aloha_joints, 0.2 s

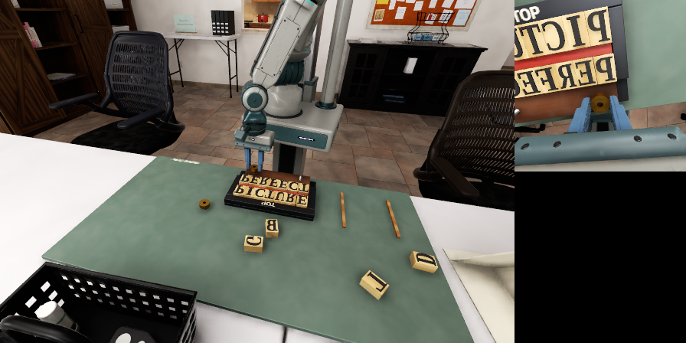R joints -43 36 -45 144 71 26 110, 358 12 64, 0 0 -100, 8 -100 0, 29. Torso joints 495. Base. Camera 927 263 476, -75 -32 -57, -40 92 1
[-0.746, 0.628, -0.786, 2.512, 1.243, 0.457, 1.922, 0.26, 0.495, 0.000, 0.000, 0.000]

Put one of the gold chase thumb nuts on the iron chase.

[-0.741, 0.631, -0.780, 2.511, 1.250, 0.455, 1.914, 0.00, 0.495, 0.000, 0.000, 0.000]
